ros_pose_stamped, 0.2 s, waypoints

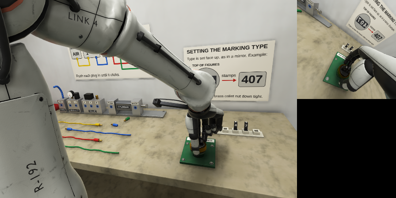R 508 -209 938, 1 -1 -100, 97 -26 1, 66, tips 21 23 176, 34 110 178, 9 110 178, -14 57 94, -31 56 85. Base. Camera -80 -171 1331, 92 20 -33, 18 -98 -11
pose: {position: {x: 0.5082, y: -0.2086, z: 0.9375}, orientation: {x: 0.794, y: 0.607, z: -0.001, w: 0.008}}
gripper: {position: 0.0656}
thumb: {thumb_x: 0.0213, thumb_y: 0.0228, thumb_z: 0.1764}
index: {index_x: 0.0337, index_y: 0.1097, index_z: 0.1781}
middle: {middle_x: 0.0092, middle_y: 0.1099, middle_z: 0.1778}
ring: {ring_x: -0.0140, ring_y: 0.0569, ring_z: 0.0937}
little: {little_x: -0.0306, little_y: 0.0558, little_z: 0.0847}
base: {forward: 0.0000, left: 0.0000, turn_left: 0.000}

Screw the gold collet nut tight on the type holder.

pose: {position: {x: 0.5082, y: -0.2081, z: 0.9368}, orientation: {x: 0.756, y: 0.655, z: 0.001, w: 0.008}}
gripper: {position: 0.0654}
thumb: {thumb_x: 0.0212, thumb_y: 0.0223, thumb_z: 0.1764}
index: {index_x: 0.0338, index_y: 0.1096, index_z: 0.1781}
middle: {middle_x: 0.0094, middle_y: 0.1103, middle_z: 0.1778}
ring: {ring_x: -0.0141, ring_y: 0.0573, ring_z: 0.0932}
little: {little_x: -0.0306, little_y: 0.0559, little_z: 0.0844}
